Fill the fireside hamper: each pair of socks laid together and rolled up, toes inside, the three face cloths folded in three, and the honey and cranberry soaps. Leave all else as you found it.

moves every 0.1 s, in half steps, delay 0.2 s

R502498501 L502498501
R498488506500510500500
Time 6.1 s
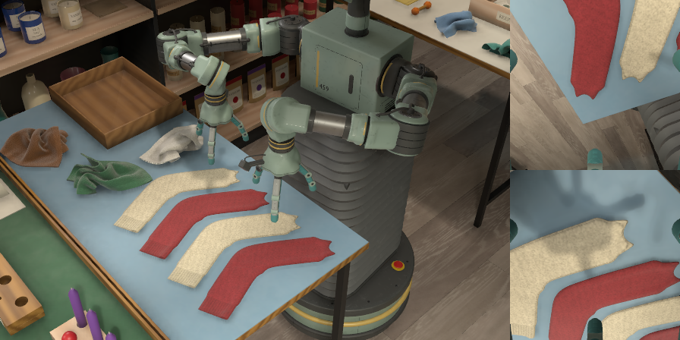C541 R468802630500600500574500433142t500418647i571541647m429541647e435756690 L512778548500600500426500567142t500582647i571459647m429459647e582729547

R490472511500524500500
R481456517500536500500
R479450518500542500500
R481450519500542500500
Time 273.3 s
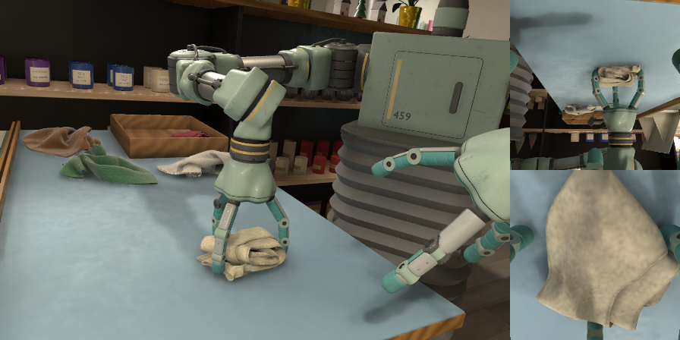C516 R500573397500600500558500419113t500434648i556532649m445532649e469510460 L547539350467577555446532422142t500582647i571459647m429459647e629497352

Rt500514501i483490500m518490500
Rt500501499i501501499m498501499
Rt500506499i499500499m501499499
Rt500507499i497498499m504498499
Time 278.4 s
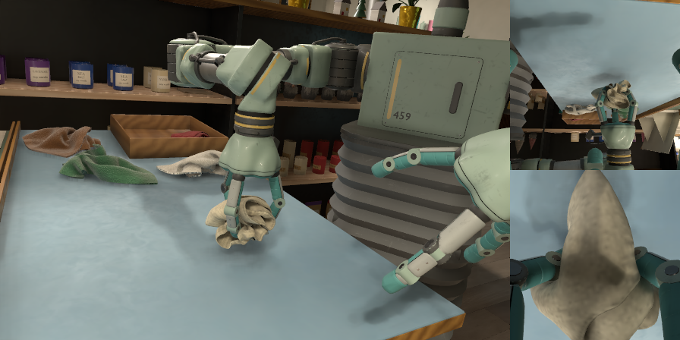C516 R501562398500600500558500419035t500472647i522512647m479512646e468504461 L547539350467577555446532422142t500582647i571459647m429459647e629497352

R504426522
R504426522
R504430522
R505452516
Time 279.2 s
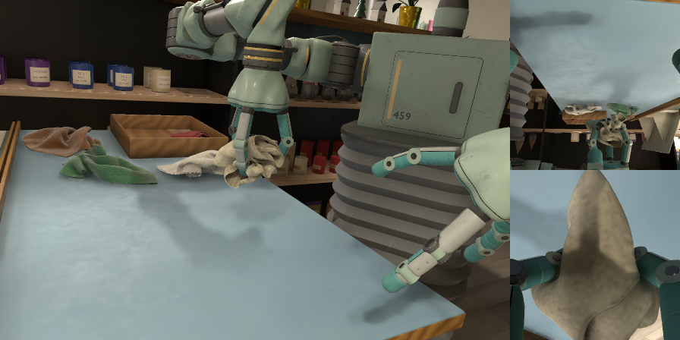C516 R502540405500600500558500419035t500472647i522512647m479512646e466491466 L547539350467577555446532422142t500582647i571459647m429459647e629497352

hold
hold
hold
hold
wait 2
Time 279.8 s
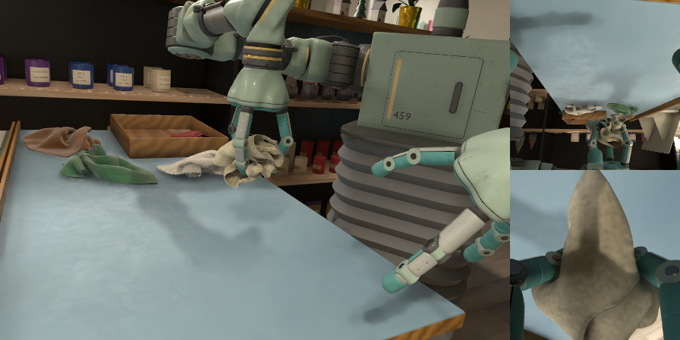C516 R501540405500600500558500419035t500472647i522512647m479512646e466491466 L547539350467577555446532422142t500582647i571459647m429459647e629497352

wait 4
B499499498
B498497497
B497496495
B497495494
B496494492
B495492491
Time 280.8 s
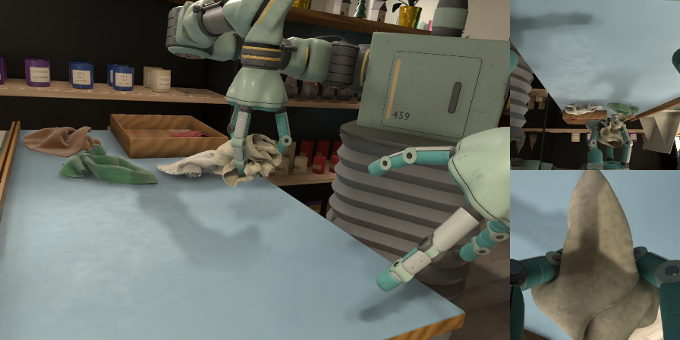C516 R501540407500600500558500418035t500472647i522512647m479512646e466491467 L546539352467577555446532422142t500582647i571459647m429459647e628497353

B494491490
B494491490
B494491490
B494491489
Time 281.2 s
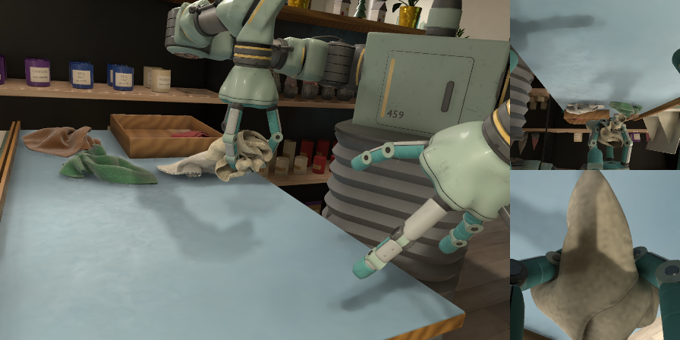C516 R497540413500600500556500417035t500472647i522512647m479512646e464491474 L541539356468577556444532424142t500582647i571459647m429459647e623497355

B494491489
B494492490
B494492491
B495493491
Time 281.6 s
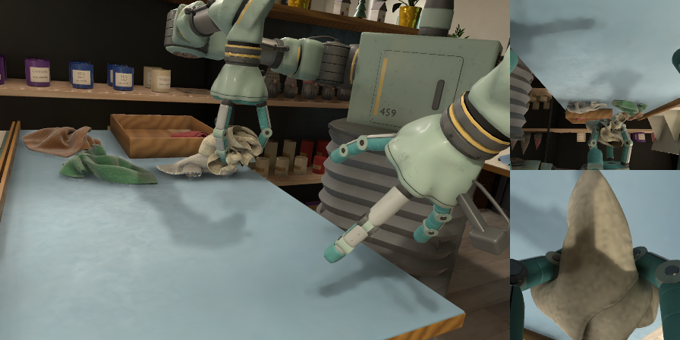C516 R493540420500600500553500415035t500472647i522512647m479512646e462491482 L535539362470577557442532426142t500582647i571459647m429459647e617497359

B496493492
B497495493
B497496495
B498497497
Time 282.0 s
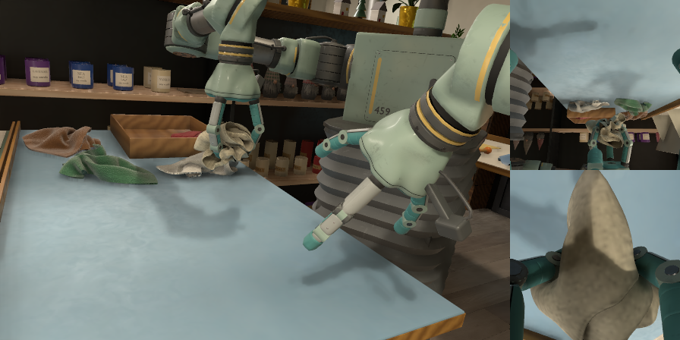C516 R490540426500600500551500414035t500472647i522512647m479512646e461491489 L531539368472577557440532427142t500582647i571459647m429459647e613497362

B499498498
hold
B499499498
B498497497
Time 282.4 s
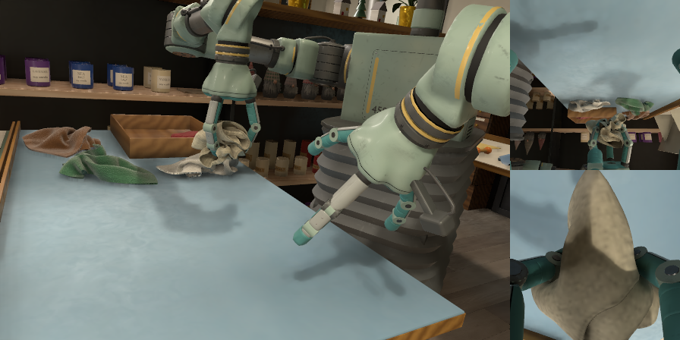C516 R489540429500600500550500413035t500472647i522512647m479512646e460491492 L529539370472577558439532428142t500582647i571459647m429459647e611497363

B497496495
B496495494
B496494493
R502498502 B495492491
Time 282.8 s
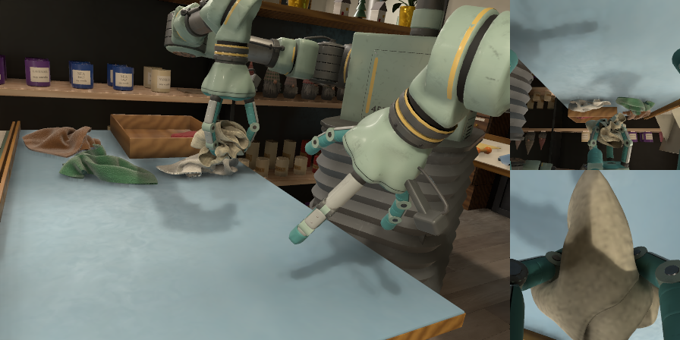C516 R488540431500600500549500413035t500472647i522512647m479512646e460491495 L528539371473577558438532428142t500582647i571459647m429459647e609497364

B495492490
B494491490
B494491490
B494491489
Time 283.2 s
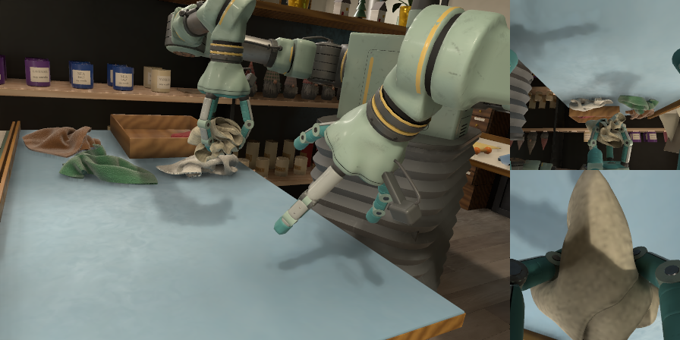C516 R486540437500600500547500412035t500472647i522512647m479512646e459491501 L523539376474577559437532430142t500582647i571459647m429459647e605497367

B494491489
B494491490
B494492491
B495493491
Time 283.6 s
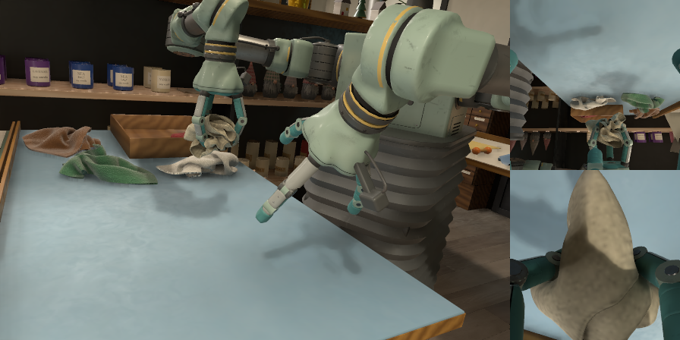C516 R482540445500600500544500410035t500472647i522512647m479512646e458491510 L519539383476577559434532432142t500582647i571459647m429459647e600497371

B496494492
B497495494
B497496495
hold
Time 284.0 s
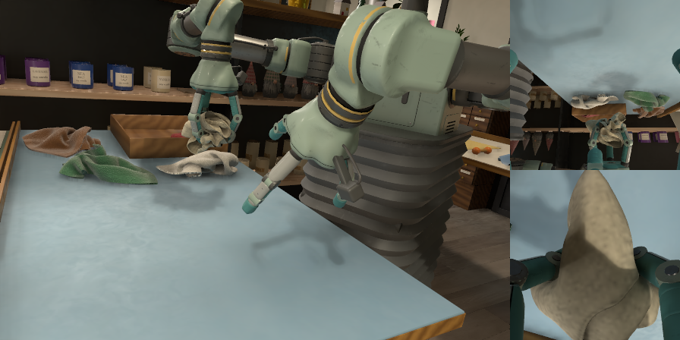C516 R480540451500600500542500409035t500472647i522512647m479512646e457491517 L515539389477577560433532433142t500582647i571459647m429459647e596497375

hold
B499498498
B498496496
B497495494
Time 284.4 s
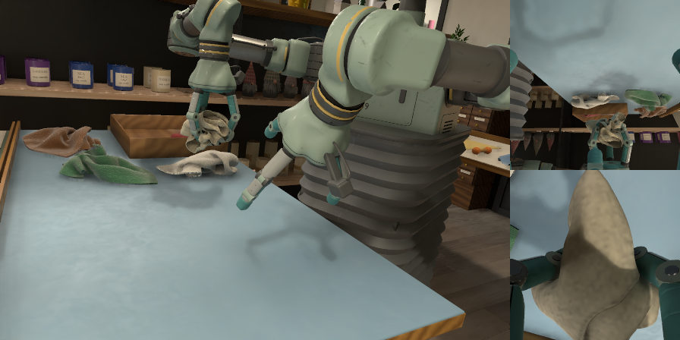C516 R479540453500600500541500409035t500472647i522512647m479512646e457491519 L513539391478577560432532434142t500582647i571459647m429459647e594497376

hold
hold
hold
hold
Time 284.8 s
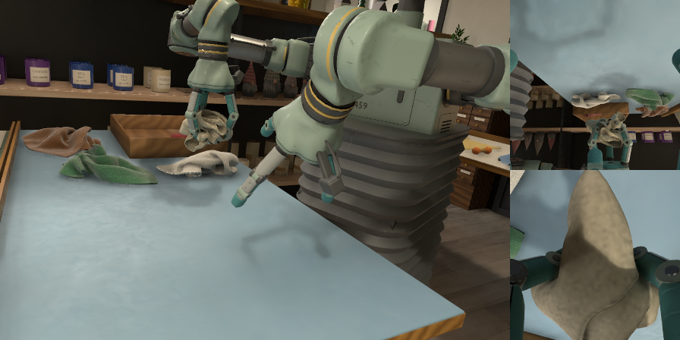C516 R478540457500600500540500408035t500472647i522512647m479512646e456491523 L511539393479577560431532435142t500582647i571459647m429459647e592497378

hold
hold
hold
hold
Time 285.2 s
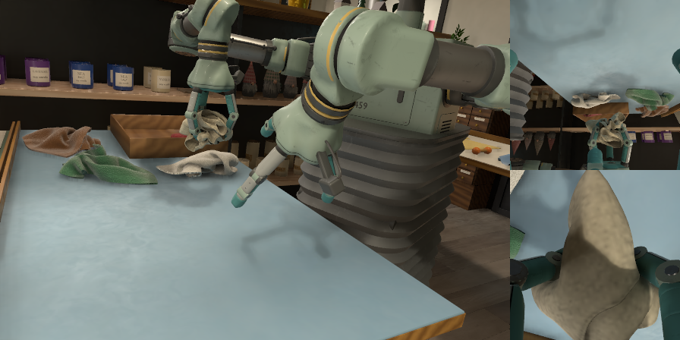C516 R478540456500600500540500408035t500472647i522512647m479512646e456491522 L511539393479577560431532435142t500582647i571459647m429459647e592497378

hold
hold
hold
B500499499
B500498498
